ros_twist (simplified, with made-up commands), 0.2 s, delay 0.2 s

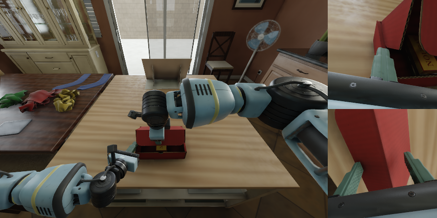R 485 22 169, 30 -1 -95, 95 1 30, 75. L 476 138 84, 91 -20 -37, -21 -98 0, 0. Base. Head 0 42. Camera 203 0 559, 74 0 -67, 0 -100 0

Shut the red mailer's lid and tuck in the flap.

right_twist: {linear: {x: 0.015, y: 0.000, z: -0.062}, angular: {x: 0.00, y: 0.00, z: 0.00}}
right_gripper: {position: 0.075}
left_twist: {linear: {x: 0.001, y: 0.002, z: -0.001}, angular: {x: 0.00, y: 0.00, z: 0.00}}
left_gripper: {position: 0.000}
cmd_vel: {linear: {x: 0.000, y: 0.000}, angular: {z: 0.00}}
head: {pan: 0.00, tilt: 0.00}
